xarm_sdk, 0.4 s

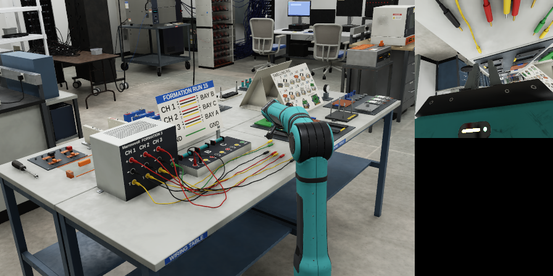R 412 -642 99, -14 -66 -74, 97 -23 1, 20. Camera -305 1071 795, 54 -77 -35, -83 -56 -5
arm.set_servo_cartesian([412.1, -641.5, 99.0, 179.1, 42.2, 76.4])
arm.set_gripper_position(151)

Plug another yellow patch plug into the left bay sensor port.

arm.set_servo_cartesian([390.7, -664.1, 49.1, 180.0, 48.2, 78.0])
